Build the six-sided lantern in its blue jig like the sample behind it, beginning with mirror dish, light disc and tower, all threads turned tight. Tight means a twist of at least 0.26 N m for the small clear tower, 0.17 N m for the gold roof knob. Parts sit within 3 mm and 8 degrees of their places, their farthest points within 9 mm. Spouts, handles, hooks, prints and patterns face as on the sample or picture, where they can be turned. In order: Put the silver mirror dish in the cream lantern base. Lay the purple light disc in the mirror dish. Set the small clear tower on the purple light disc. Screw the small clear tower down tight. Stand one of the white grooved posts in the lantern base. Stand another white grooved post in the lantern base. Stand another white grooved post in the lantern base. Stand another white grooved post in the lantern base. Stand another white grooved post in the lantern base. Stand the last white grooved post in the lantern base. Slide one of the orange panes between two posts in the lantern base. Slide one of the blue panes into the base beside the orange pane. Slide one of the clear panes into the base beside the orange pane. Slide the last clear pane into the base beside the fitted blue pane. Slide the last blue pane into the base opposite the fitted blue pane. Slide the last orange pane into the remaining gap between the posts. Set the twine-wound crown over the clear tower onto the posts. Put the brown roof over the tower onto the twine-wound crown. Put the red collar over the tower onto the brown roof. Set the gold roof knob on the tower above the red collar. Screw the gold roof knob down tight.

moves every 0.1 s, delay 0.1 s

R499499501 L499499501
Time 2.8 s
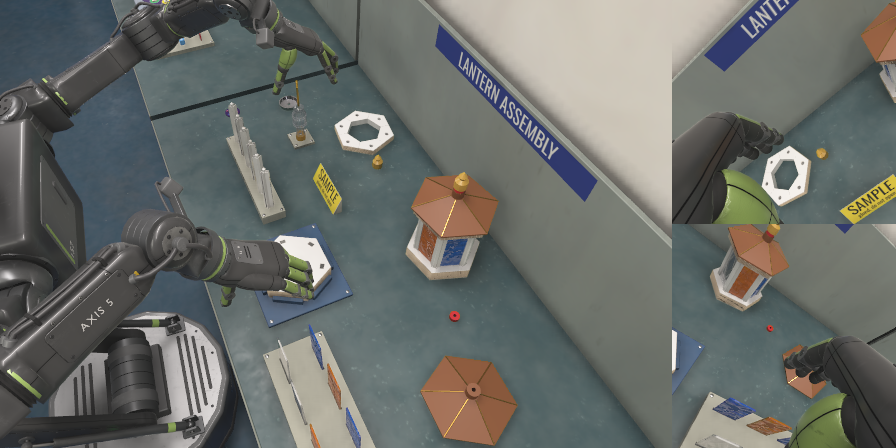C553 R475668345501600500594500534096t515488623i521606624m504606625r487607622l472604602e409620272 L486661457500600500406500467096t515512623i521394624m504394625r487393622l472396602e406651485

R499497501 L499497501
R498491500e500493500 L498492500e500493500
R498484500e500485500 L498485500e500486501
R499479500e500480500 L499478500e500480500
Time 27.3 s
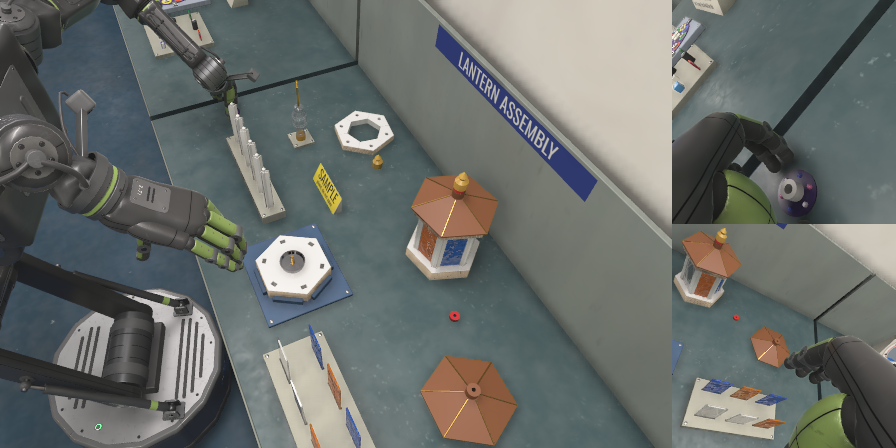C553 R456634339500600500599500511096t515488623i521606624m504606625r487607622l472604602e375586284 L427740532500600499508499400051t515486624i524419626m507421625r490460566l478461559e373646531

Lt500496500i500505500m500505500
Lt500496500i500506500m500505500
Lt500496500i500506500m500505500
Lt500496500i500506500m500505500
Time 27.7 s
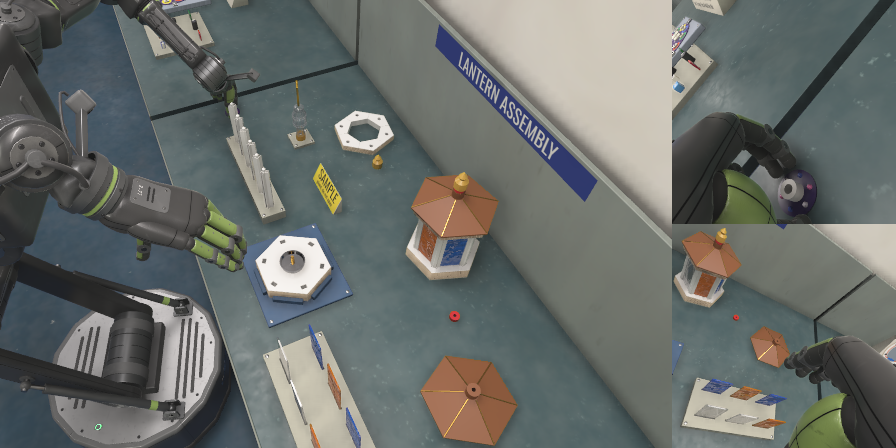C553 R456634339500600500599500511096t515488623i521606624m504606625r487607622l472604602e375586284 L427740532500600499508499400040t515481624i524426626m507427625r490460566l478461559e373646531

Lt500496500i500506500m500505500
Lt500496500i500506500m500505500
Lt500496500i500506500m500505500
Lt500496500i500506500m500505500
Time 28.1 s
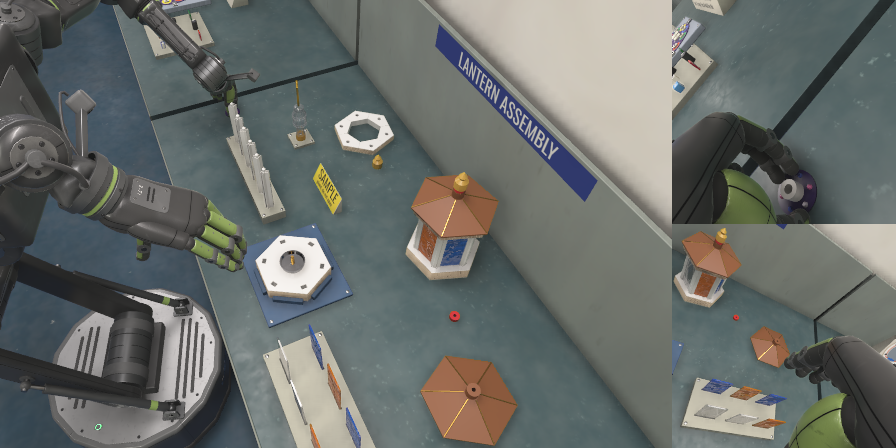C553 R456634339500600500599500511096t515488623i521606624m504606625r487607622l472604602e375586284 L427740532500600499508499400028t515477624i524434626m506433625r490460566l478461559e373646531

Lt500496500i500506500m500505500
Lt500495500i500506500m500505500
Lt500495500i500506500m500505500
Lt500495500i500507500m500505500
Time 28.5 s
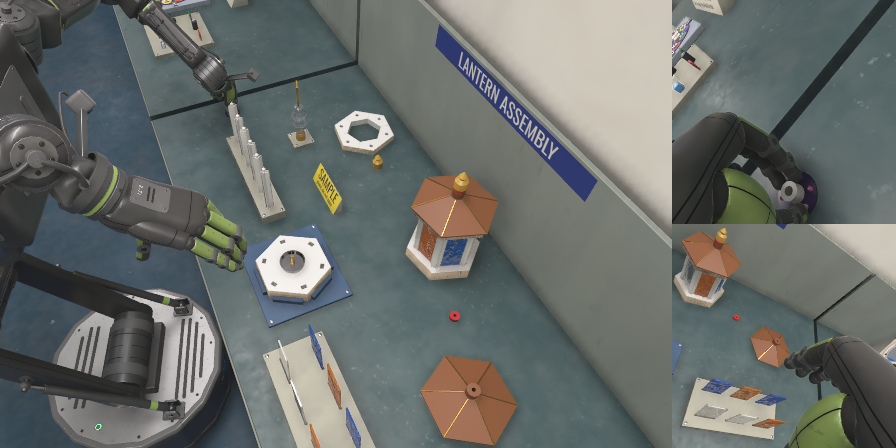C553 R456634339500600500599500511096t515488623i521606624m504606625r487607622l472604602e375586284 L427740532500600499508499400016t515472624i524441626m506440626r490460566l478461559e373646531

Lt500495500i500507500m500506500
Lt499500500i499502499m500506500
Lt500494498i499504498m500502498
Lt501487496i498507497m499504497r500500498l500500498
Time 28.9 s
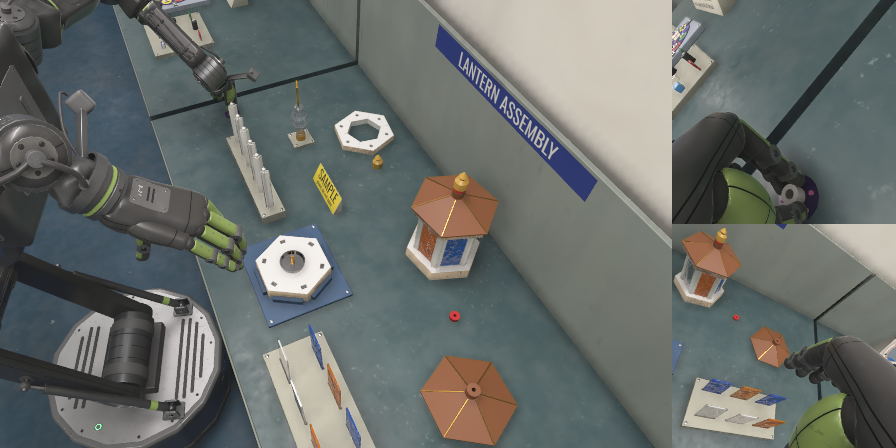C553 R456634339500600500599500511096t515488623i521606624m504606625r487607622l472604602e375586284 L427740532500600499508499400011t515472625i524447627m507445626r490460566l478461559e373646531

Lt503479493i498506496m499505496r500500497l501500497
L499494500t503479494i498506497m499506497
L499484500i498507496m500507497r500500497l501499497
L500470499500502500500t503483495i498510496m500508496r500500497
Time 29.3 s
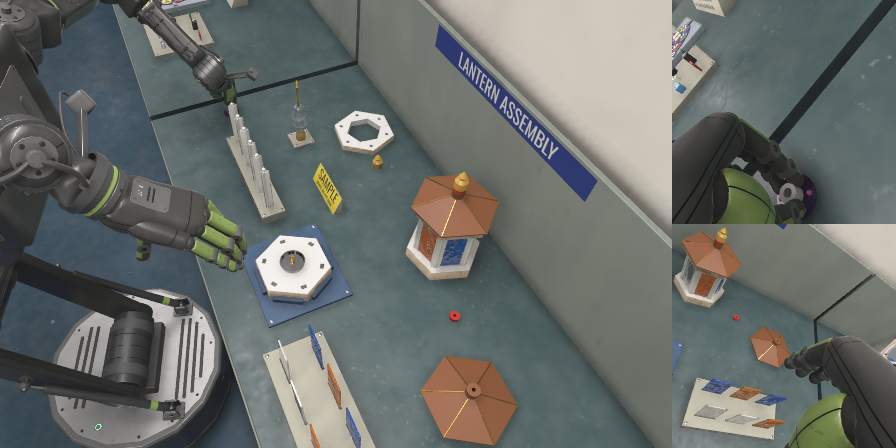C553 R456634339500600500599500511096t515488623i521606624m504606625r487607622l472604602e375586284 L427739532500600499508499400008t515468624i524445626m506443625r490460563l479461557e372645532

L500456499500504500500t502487496i498510496m500507496l500500498
L499448499500506500500t502489497i498508497m499506497r500500497l500500498
L499446499500506500500t502487496i498509497m499507497l500500498
L503447494500506501500t502485495r499499497l500499498
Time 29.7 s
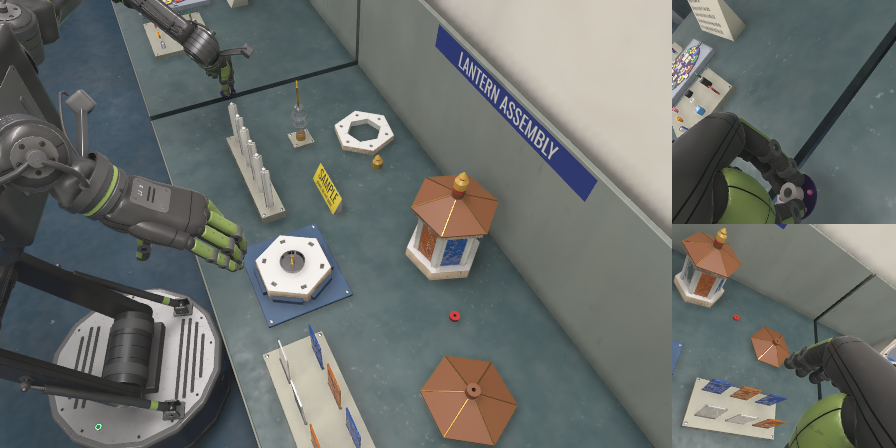C553 R456634339500600500599500511096t515488623i521606624m504606625r487607622l472604602e375586284 L427719532500600499501499400009t515468624i524446626m506443625r491460559l479460554e364640534

L508450486500507501500t502483494i497510496m500508496l500499498
L514459475500508500500
L520472463500507500500r500499499l500499499
L525484456500507500500e539497495
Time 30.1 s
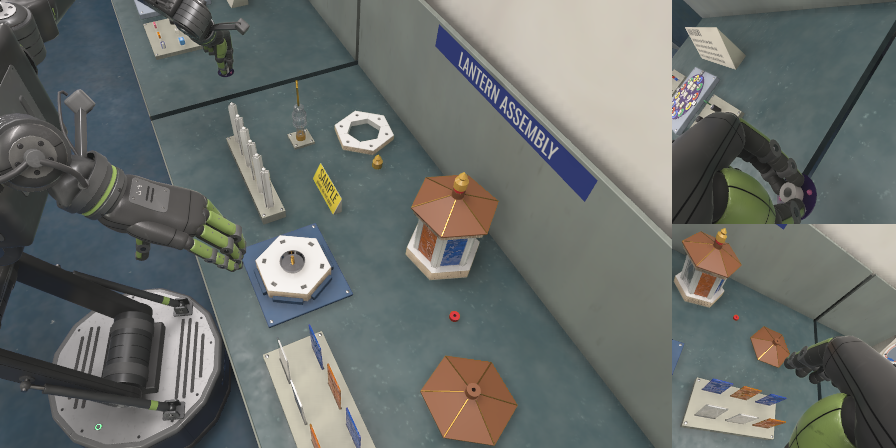C553 R455634339500600500599500511096t515488623i521606624m504606625r487607622l472604602e375586284 L431700524500600499490499401008t515468624i524446626m506444625r490459557l478459552e361636534

L527493453500506500500t502486496i498509496m500506497r500498499e545496492
L527497453500506500500t502489497i498508497m500505498
L526498453500506500500
L526498453500506500500t502488497
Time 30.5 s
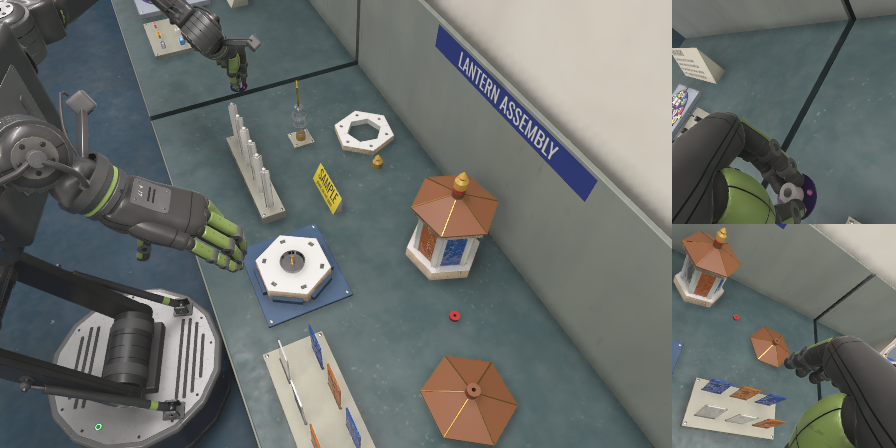C553 R456634339500600500599500511096t515488623i521606624m504606625r487607622l472604602e375585284 L443697504500600500480500402009t515468624i524446626m506443625r490457556l478458551e379636530

L525498453499506500500
L525498453499505500500e543500475
L524498452500506500500t502486496m500506497e543493471
L524497451500506499500t502485495i498509496m500507497e542486467
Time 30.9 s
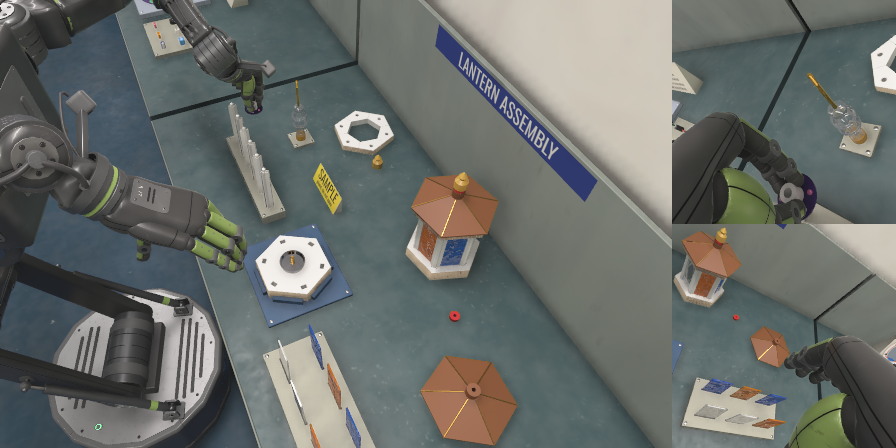C553 R456634339500600500599500511096t515488623i521606624m504606625r487607622l472604602e375586284 L454697482499600499472499404009t515468624i524446626m506443625r490457556l478458551e399637520

L522497451500506499500e538484464
L519498450499506500500t503484495i498510496e535485461
L516498449499506500500t503483494m499508496e531488460
L514497448500506499500e528493458
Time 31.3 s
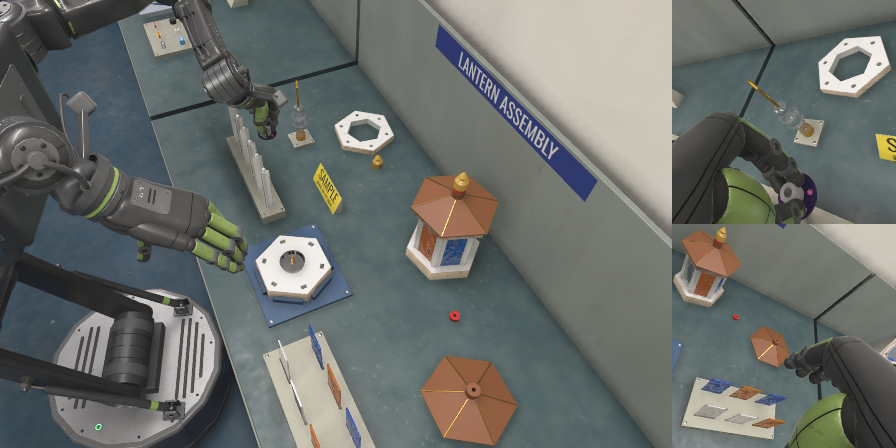C553 R456634339500600500599500511096t515488623i521606624m504606625r487607622l472604602e375585284 L463696460499600499463499407008t515468624i525446626m507443625r490457556l478458551e416631504

L513497448500506499500e525497457
L512498448500506500500e522492454
L512497449499506500500e519492452
L512498449499506500500e515499454
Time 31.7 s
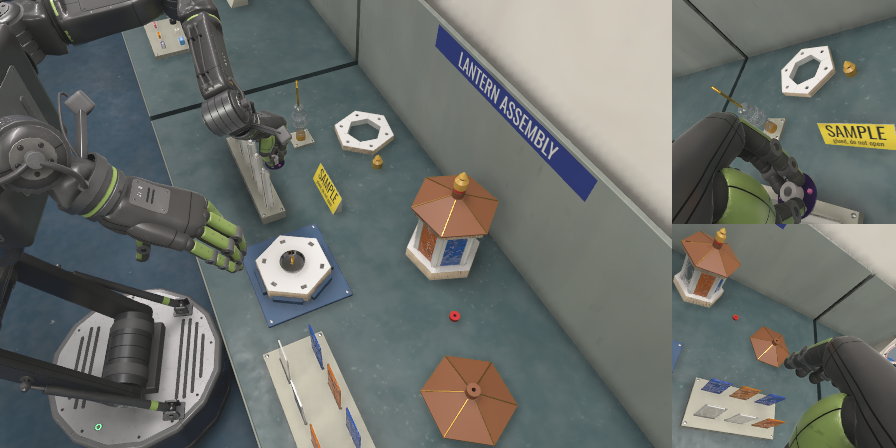C553 R456634339500600500599500511096t515488623i521606624m504606625r487607622l472604602e375585284 L469695437500600500455500411008t515467624i525446626m506444625r490457556l478458551e427627484

L512498449500506500500e512503453
L511499449500506499500
L511502449499506499500e506514455
Re500500500 L510513454499507499500e503529460
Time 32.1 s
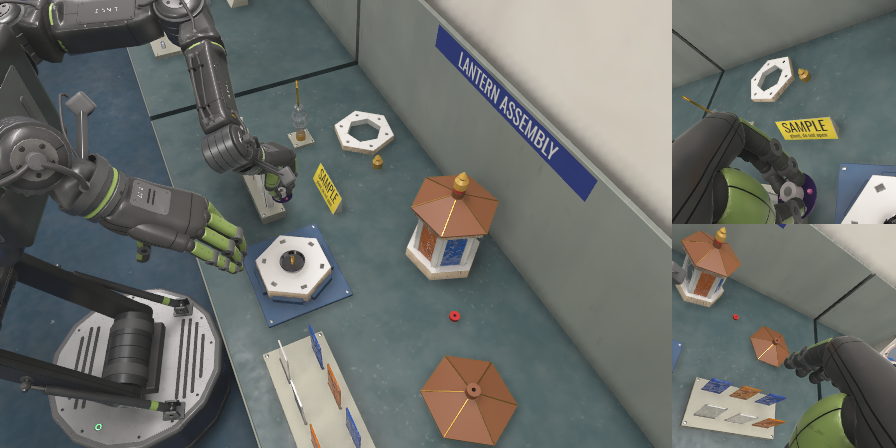C553 R456634339500600500599500511096t515488623i521606624m504606625r487607622l472604602e375585284 L474695413500600500447500415008t515467624i525446626m506444625r490457556l478458551e432628463

L509527462499508499500e500543466
L506539475500508500500e496548476
L502547489500507499500t502484495i496511495e492551489
L500545498499505499500e492543495
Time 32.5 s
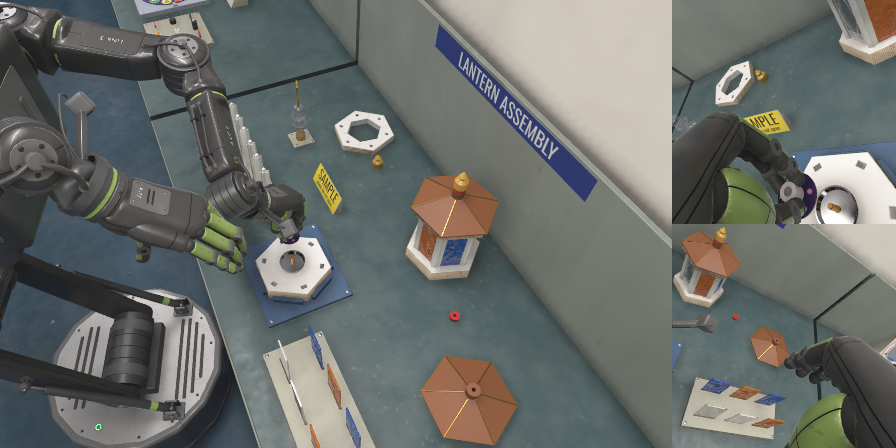C553 R456634339500600500599500511096t515488623i521606624m504606625r487607622l472604602e375585284 L478709398499600500438499422008t515467624i525446626m506444625r490457556l478458551e432644448

L499534501499503499500e493529497
L499521502e495518498
Le497509499
hold
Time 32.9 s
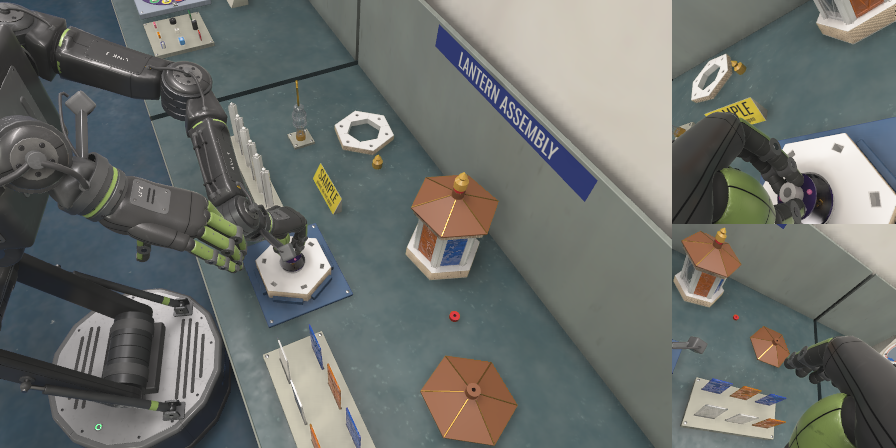C553 R456634339500600500599500511096t515488623i521606624m504606625r487607622l472604602e375585284 L478722397500600499435499424008t515468624i524446625m506444625r490457556l478458551e429658447

hold
hold
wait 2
L498500502
hold
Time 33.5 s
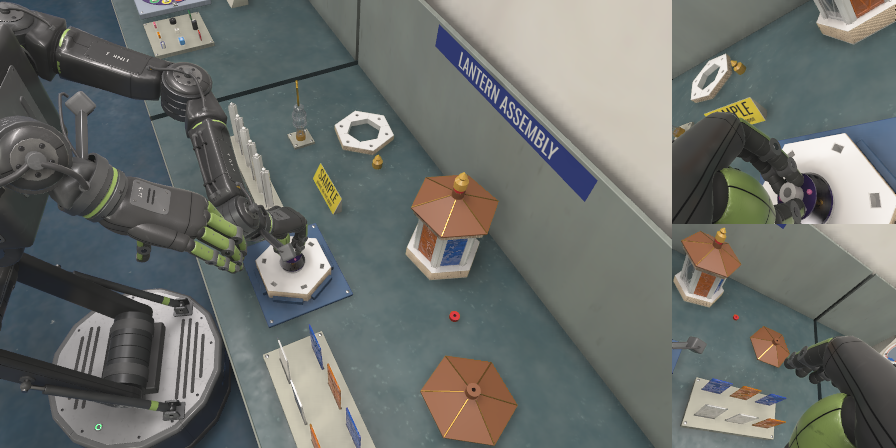C553 R456634339500600500599500511096t515488623i521606624m504606625r487607622l472604602e375585284 L478722398500600499435499424008t515468624i524446625m506444625r490457556l478458551e429658447

L498499502
hold
hold
L500502501
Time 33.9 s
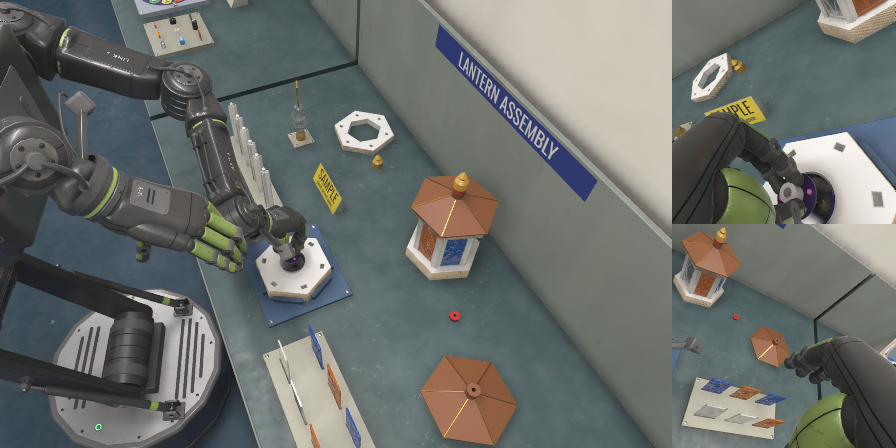C553 R456634339500600500599500511096t515488623i521606624m504606625r487607622l472604602e375585284 L478722398500600499435499424008t515468624i524446625m506444625r490457556l478458551e429658448

L501505501
L500506500
L499506500e497508496
L499509501e496513495
